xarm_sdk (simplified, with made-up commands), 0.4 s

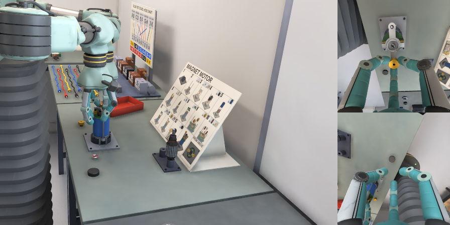R 378 -269 1000, 0 0 -100, -100 -2 0, 30, tips 0 -23 147, 20 11 147, -19 11 146. L 404 -62 966, 0 0 -100, 79 61 0, 20, tips 0 19 146, 16 -8 146, -15 -8 146. Base. Camera 391 -1198 1378, 19 91 -36, 98 -18 8
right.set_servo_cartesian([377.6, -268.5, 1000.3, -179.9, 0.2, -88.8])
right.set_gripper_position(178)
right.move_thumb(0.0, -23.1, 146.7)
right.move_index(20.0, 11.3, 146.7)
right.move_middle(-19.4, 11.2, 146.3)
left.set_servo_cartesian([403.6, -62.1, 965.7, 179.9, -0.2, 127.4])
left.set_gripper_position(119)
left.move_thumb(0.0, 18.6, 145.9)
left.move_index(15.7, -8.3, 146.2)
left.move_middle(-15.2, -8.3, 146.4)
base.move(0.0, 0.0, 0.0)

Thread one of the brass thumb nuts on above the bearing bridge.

right.set_servo_cartesian([377.7, -268.4, 1000.3, -179.9, 0.2, -88.8])
right.move_thumb(0.0, -22.4, 146.2)
right.move_index(20.4, 11.4, 146.8)
right.move_middle(-18.8, 10.9, 146.1)
left.set_servo_cartesian([403.7, -62.6, 965.3, 179.7, 0.1, 66.2])
left.set_gripper_position(30)
left.move_thumb(0.0, 13.0, 144.0)
left.move_index(8.2, -4.3, 142.6)
left.move_middle(-7.7, -3.8, 142.7)
